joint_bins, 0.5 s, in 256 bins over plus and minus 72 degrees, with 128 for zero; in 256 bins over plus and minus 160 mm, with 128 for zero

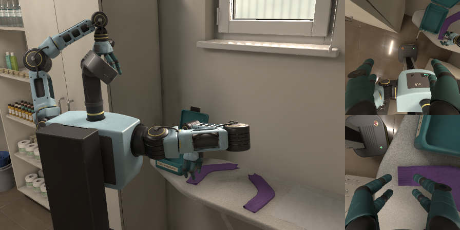R joints 101 72 -114 128 -97 77 -117, 374 -259 933, 2 -1 -100, 99 -10 2, 42, tips 19 -29 131, 19 29 131, -19 29 131, -19 -29 131. L joints 166 25 -117 78 -26 115 -39, 324 129 1395, 0 0 -100, 0 -100 0, 112, tips 19 66 131, 19 -66 131, -19 -66 131, -19 66 131. Torso joints 726. Base. Camera -840 -679 1679, 87 37 -34, 38 -93 -3

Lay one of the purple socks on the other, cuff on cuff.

121 125 125 124 121 121 129 95 128 128 128 128 128 128 128 128 128 128 128 128 128 128 128 128 128 128 128 255 128 128 128 128 128 128 128 128 128 128 128 128 128 128 128 128
